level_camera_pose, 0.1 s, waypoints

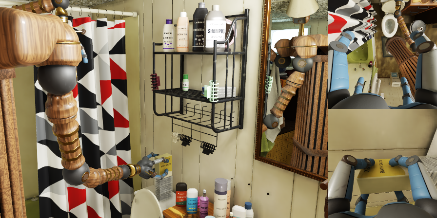R -6 682 1663, 79 10 61, -49 70 52, 65, tips 0 -43 178, 42 -2 177, -2 42 177, -42 3 177. L -504 45 1488, 0 100 0, 99 0 -13, 195, tips 0 110 179, 110 0 179, 0 -110 179, -110 0 179. Camera 1701, 0 20 98, 100 0 0
R499670666579510561451570552065t500500500i500500500m500500500r500500500 L374511622500600500599500487195t500500500i500500500m500500500r500500500

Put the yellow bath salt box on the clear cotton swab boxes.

R498671666579510561451570552051t499511496i487505495m506485495r514494495
